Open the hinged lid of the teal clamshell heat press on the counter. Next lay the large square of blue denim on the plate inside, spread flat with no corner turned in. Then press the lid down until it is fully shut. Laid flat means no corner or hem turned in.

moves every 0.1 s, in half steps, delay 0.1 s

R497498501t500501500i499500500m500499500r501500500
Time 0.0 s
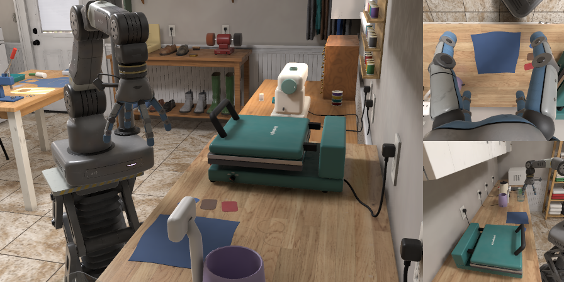C520 R457583492500600499587501549126t500427623i572500623m500572623r428500623e421527551

R501498513500504500500t500512500i488500500m500488500r512500500
R508498532500512500500
R518500554501522498500t500511499i490500499m500490499r510500499
R528502573501532498500t500507499i490500499m500490499r510500499
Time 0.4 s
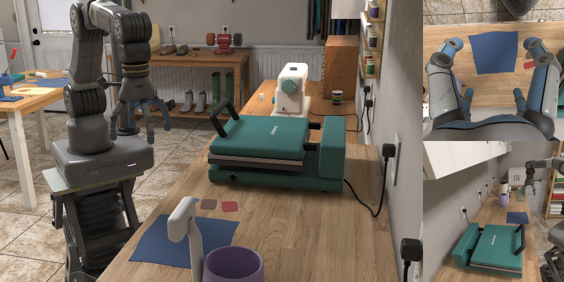C520 R458583497500600499590500544110t500438624i561500624m500561624r439500624e421526553

R532502583501536498500t500506500i489500500m500489500r511500500
R532500588501538498500t500505500i488500500m500488500r512500500
R532500588503538499500t500505500i488500500m500488500r512500500
R532502588503538499500t500506500i488500500m500488500r512500500
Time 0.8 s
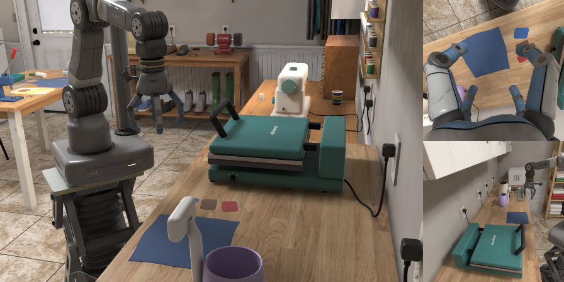C520 R466584515501600499598499518090t500446623i549500623m500549623r451500623e419522563

R531502585501538498500t500508500i489500500m500489500r511500500
R530502587502538496500t500509500i495500500m500495500r505500500
R532502588503538497500t500509500i496500500m500496500r504500500
R533502586503538499500t500510500
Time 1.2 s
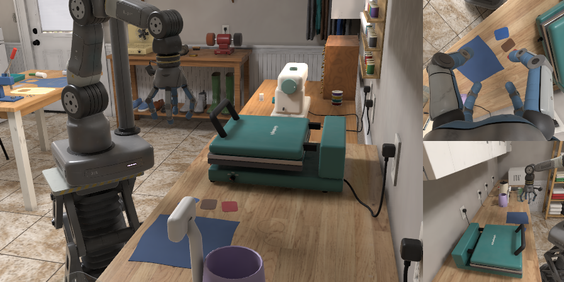C520 R474585534503600500599497490071t500455623i539500623m500539623r461500623e417519572

R533502586501538498500t500506500i488500498m500488498r512500498
R531502585502538496500t500504500i499500500m500499500r501500500
R530502587503538497500t500508499i489500498m500489498r511500498
R532502588503538499500t500501500i504500501m500504501r496500501
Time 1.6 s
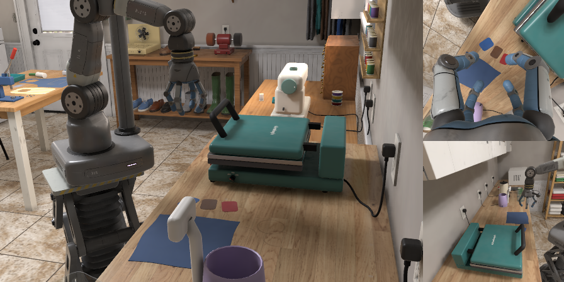C520 R482586552504600499593496462057t500463623i533500623m500533623r467500623e416519577

R533502586501538498500
R533502586502538496500i506500501m500506501r494500501
R533502586503540497500
R533502586503540499500
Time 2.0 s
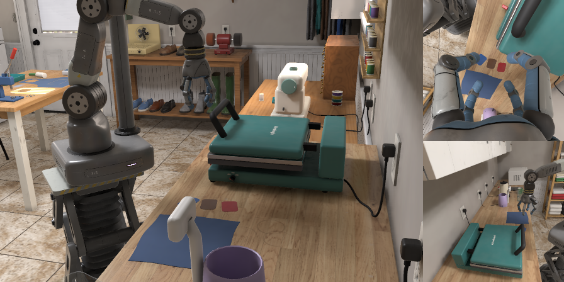C520 R490587571505600499578495438059t500464623i536500623m500536623r464500623e419519580

R533508586501538498500
R532514583502536496500
R527532568502532496500
R522552551501524498500
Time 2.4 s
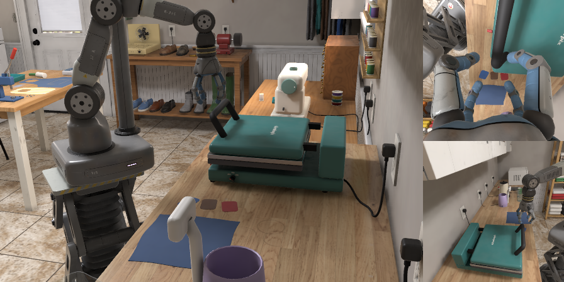C520 R498590590506600498558495419059t500464623i536500623m500536623r464500623e426521584

R515566530503514499500
R509570515503508499500
R503562503
R501552498
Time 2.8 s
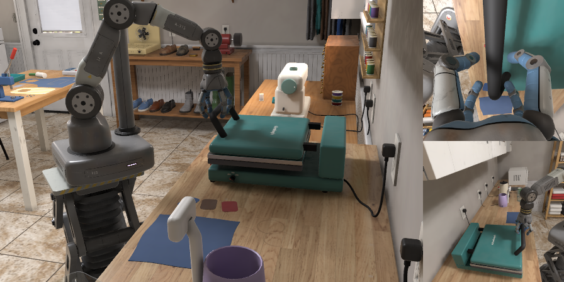C520 R501605596506600498550495413059t500463623i536500623m500536623r464500623e433524587

R499534497
R498512499
hold
hold
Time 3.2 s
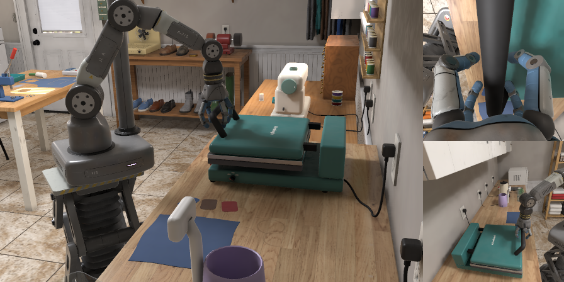C520 R502611595507600498550495413059t500463623i536500623m500536623r464500623e436526588

hold
hold
R496496498
hold
R496496500
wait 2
R498498499t500501500i499500500m500499500r501500500
Rt500505500i495500500m500495500r505500500
hold
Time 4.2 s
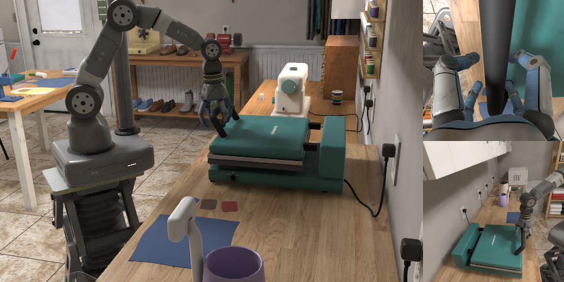C520 R501611595507600498550495413059t500464623i536500623m500536623r464500623e436526588

Rt500505500i495500500m500495500r505500500
Rt500505500i495500500m500495500r505500500
Rt500505500i495500500m500495500r505500500
Rt500505500i495500500m500495500r505500500
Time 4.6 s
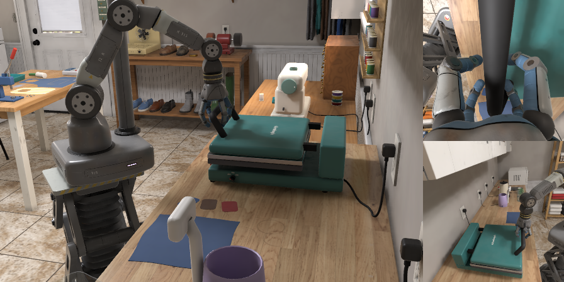C520 R501611595507600498550495413048t500470623i531500623m500531623r469500623e436526588

Rt500505500i495500500m500495500r505500500
Rt500505500i495500500m500495500r505500500
Rt500505500i495500500m500495500r505500500
Rt500505500i495500500m500495500r505500500
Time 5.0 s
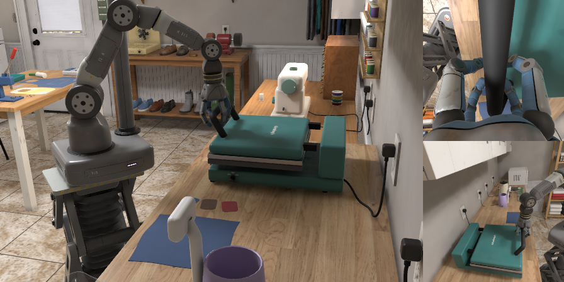C520 R501611595507600498550495413036t500476623i525500623m500525623r475500623e436526588

Rt500505500i495500500m500495500r505500500
Rt500505500i495500500m500495500r505500500
Rt500505500i494500500m500494500r506500500
Rt500505500i494500500m500494500r506500500
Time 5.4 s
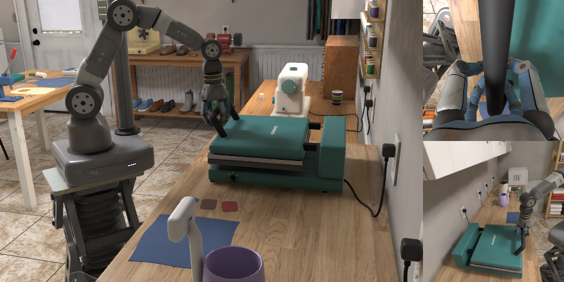C520 R501611595507600498550495413024t500482623i520500623m500520623r480500623e436526588

Rt500505500i494500500m500494500r506500500
Rt500505500i494500500m500494500r506500500
Rt500505500i494500500m500494500r506500500
Rt500505500i494500499m500494499r506500499
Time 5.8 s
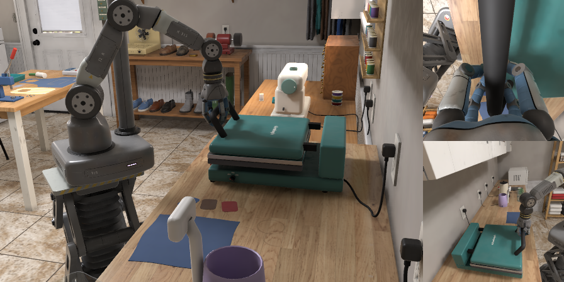C520 R501611595507600498550495413012t500488623i513500624m500513624r487500624e436526588

Rt500505500i494500499m500494499r506500499
Rt500505500i494500500m500494500r506500500
Rt500505500i494500500m500495500r506500500
Rt500504498i495500497m500495497r505500497
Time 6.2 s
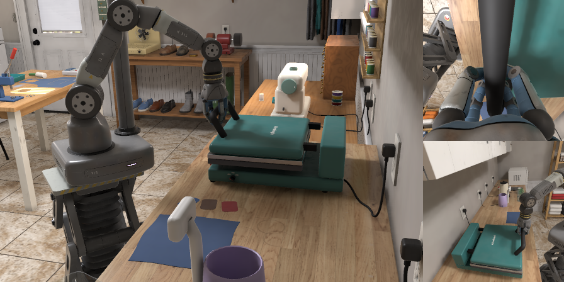C520 R501611595507600498550495413002t500493624i508500624m500508624r492500624e436526588

R498492499t500507496i491500495m500491495r509500495
R498482499t500507496i491500495r509500495
R500478500t500507497
R500480500
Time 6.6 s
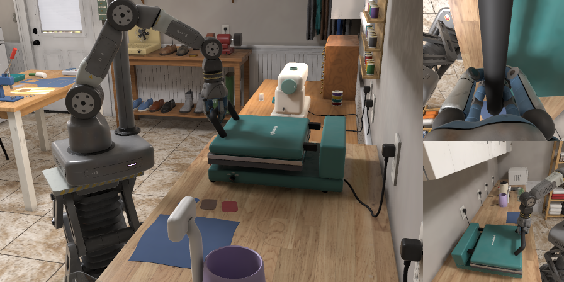C520 R502609595507600498550495413000t500494624i507500624m500507624r493500624e435525587

R503480499t500517490i478500486m500478486r522500486
R505476498t500526481i467500473m500468474r533500473
R505470498t500529477i464500468m500465468r536500468
R508464497t500529478
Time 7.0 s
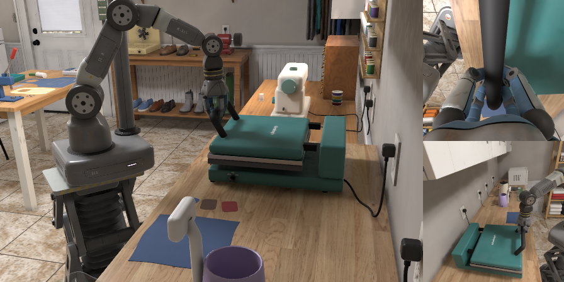C520 R502608595506600498550495414000t500493625i506500624m500506623r495500623e435526587

R510460498m500465469r534500469
R512456497
R496500498500500500500
hold
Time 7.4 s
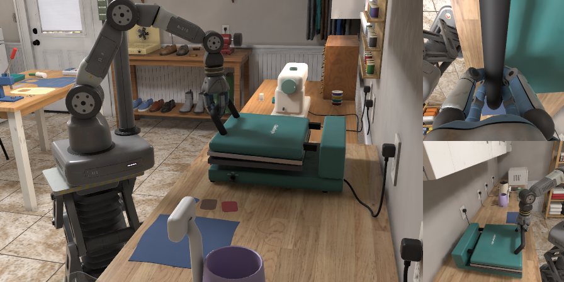C520 R502605595505600497550495414000t500493624i505500623m500506623r495500623e435525587

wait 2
Rt500527479
R499492497
R498494499
R498496499i466500469m500466469r533500469
R498498499t500526479i467500469m500467469r532500469
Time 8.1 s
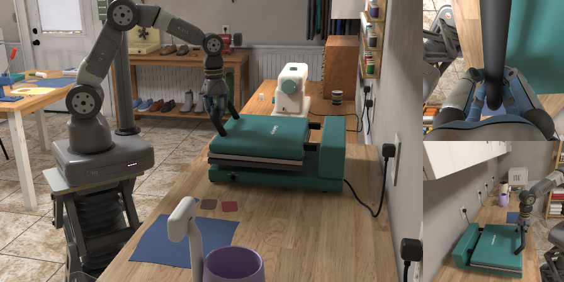C520 R502607595505600497550495414000t500494624i505500623m500506623r495500623e435526588

R496498498
R498496499
R501488498503502499500r533500469
R501482498503502497500m500466469
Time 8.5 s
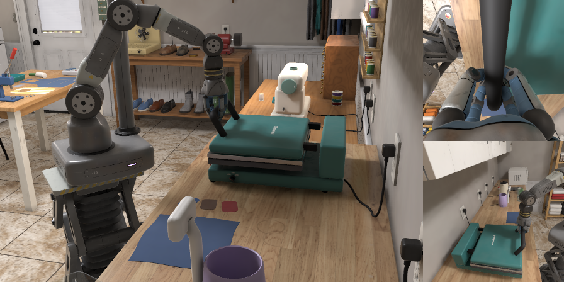C520 R502608595505600497550495414000t500494624i505500623m500505623r495500623e435526588

R503476497
R506470496t500527479i466500469
R508464497t500528479r534500470
R511460496
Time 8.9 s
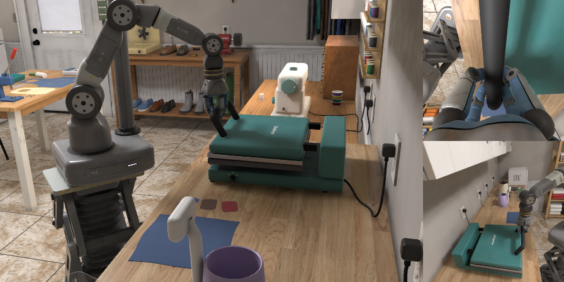C520 R502607595505600498550496414000t500493624i505500623m500506623r495500623e435526587

R496500498500500500500
hold
hold
hold
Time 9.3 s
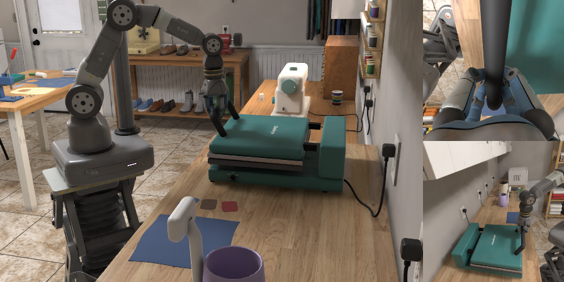C520 R502607595505600497550495414000t500494624i505500623m500505623r495500623e435526588

Rr534500469
R502490496
R509484495503502497500
R514478493504502495500
R517472492502502494500
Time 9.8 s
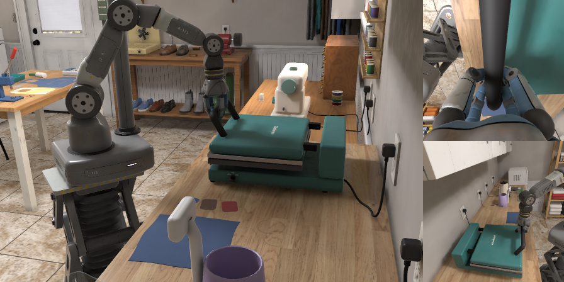C520 R502607595505600498550496414000t500494624i505500623m500505623r495500623e436526587

R519466491
R521462492
R500502496500500500500
hold
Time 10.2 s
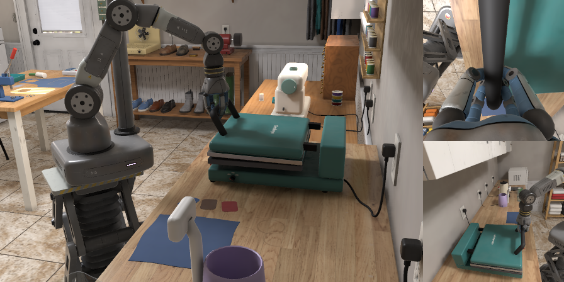C520 R502605595506600497550495414000t500493624i505500623m500505623r495500623e436526587

hold
R502492494
hold
Rt500522485i472500478m500472478r527500478
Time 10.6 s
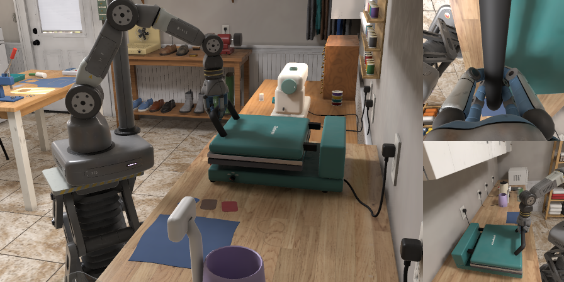C520 R502607595506600497550494414000t500494624i505500623m500505623r495500623e435526588

Rt500508496i489500494m500489494r510500494
R504492495t500499500i501500500m500501500r499500500
Rt500497500i503500500m500503500r497500500
Rt500496499i504500499m500504499r496500499
Rt500487497i514500499m500514499r484500498
Rt500475496i523500499m500523499r472500497
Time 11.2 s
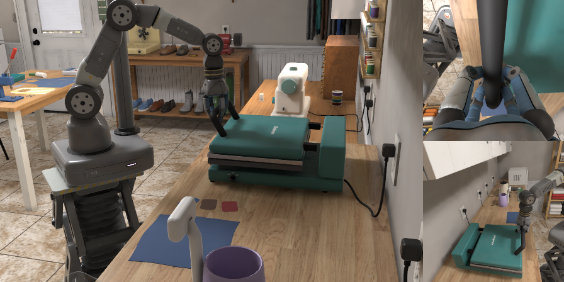C520 R502607594506600497550495414008t500488625i508500624m500509624r491500624e436526587

Rt500476495i521500500m500520500r470500497
Rt500485498r484500500
Rt500499500r497500501
Rt500504502r503500502
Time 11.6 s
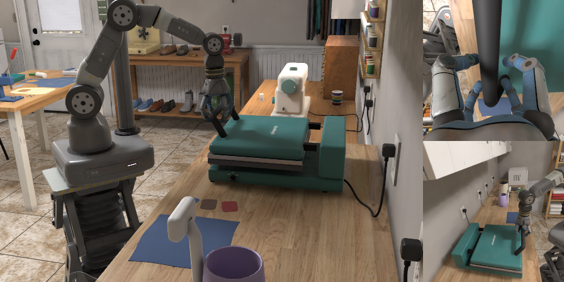C520 R503607594506600497550495414053t500463621i529500623m500529623r465500621e436526587

Rt500505502r504500501
hold
hold
hold
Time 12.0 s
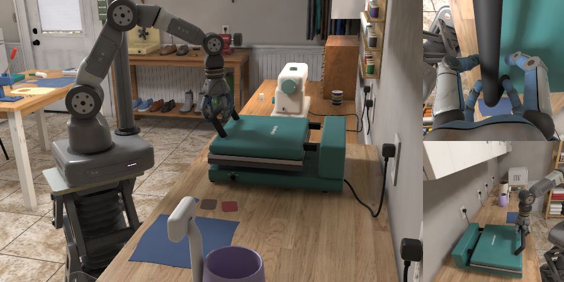C520 R503607594506600497550495414050t500468623i532500623m500531623r468500623e436526587

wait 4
R498504499
R498512499503500499500
R498514499503502499500
R498512499
R497508501501500498500
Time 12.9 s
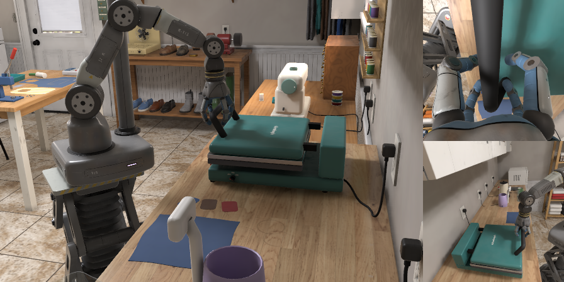C520 R503609594506600499550496413050t500468623i532500623m500531623r468500623e436526587

hold
hold
R496496498
Rt500505500i495500500m500495500r504500500
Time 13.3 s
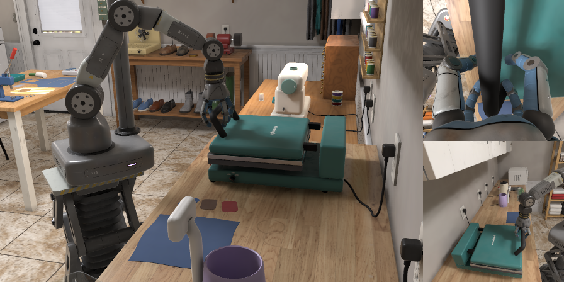C520 R503610595507600499549496413050t500468623i532500623m500531623r468500623e437526587

hold
Rt500505500m500495500r504500500
Rt500505500i495500500m500495500r504500500
Rt500505500i495500500m500495500r504500500
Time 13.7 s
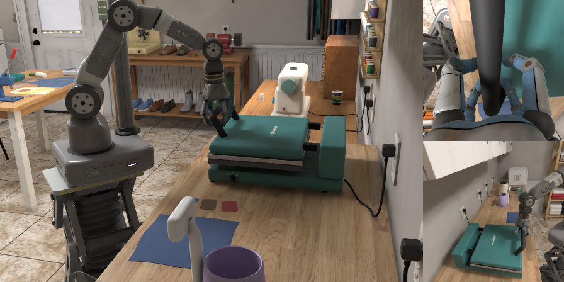C520 R503610594507600499549496413040t500473623i527500623m500527623r472500623e436526587

Rt500505500i495500500m500495500r504500500
Rt500505500i495500500m500495500r504500500
Rt500505500i495500500m500495500r504500500
Rt500505500i495500500m500495500r504500500
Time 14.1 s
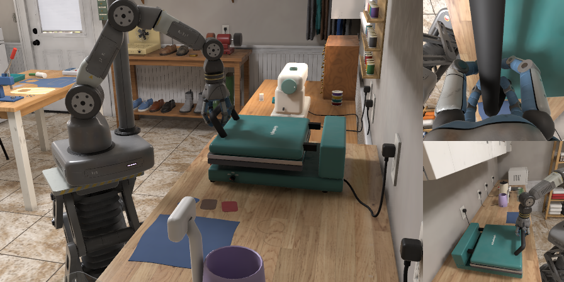C520 R503610594507600499549496413028t500480623i522500623m500521623r476500623e436526587

Rt500505500i495500500m500495500r504500500
Rt500505500i495500500m500495500r504500500
Rt500505500i495500500m500495500r504500500
Rt500505500i495500500m500495500r504500500
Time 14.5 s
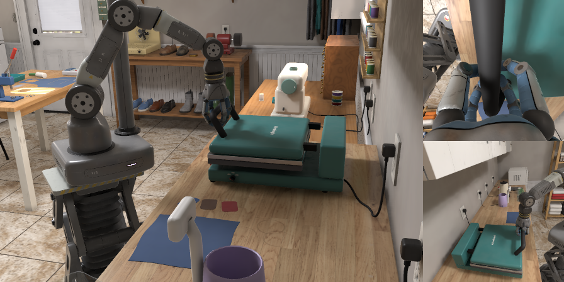C520 R503610594507600499549496413017t500486623i516500623m500516623r481500623e436526587

Rt500505500i495500500m500494500r504500500
Rt500505500i495500500m500494500r504500500
Rt500505500i494500500m500494500r504500501
Rt500505500i494500500m500494500r505500501
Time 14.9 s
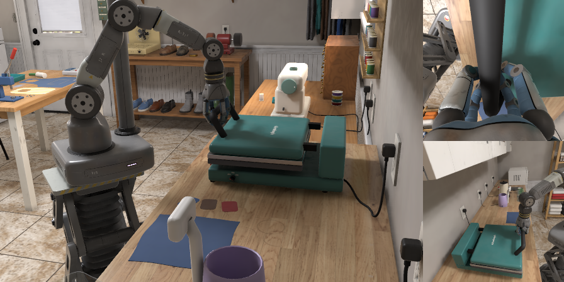C520 R503610594507600499549496413005t500492623i511500624m500510624r485500623e436526587

Rt500501500i494500500m500494500r505500500
R498494499t500500499i493500499m500495499r507500499
R500480500r507500499
R500464500498500499500t500500499r506500499
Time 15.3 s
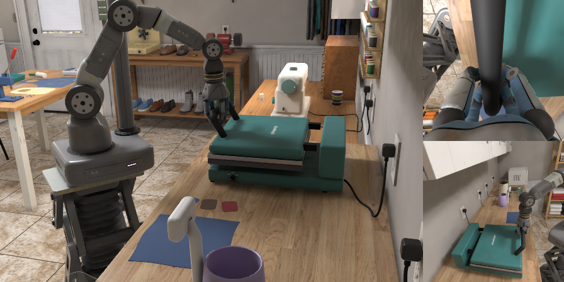C520 R502610594507600499550496413001t500492624i508500625m500506625r490500624e436526587

R502464501i495500498r507500499
R508470501t500514492i482500489m500483489r514500491
R512470498t500525485i470500477m500470478r528500479
R513466499t500532478i462500465m500463466r536500467
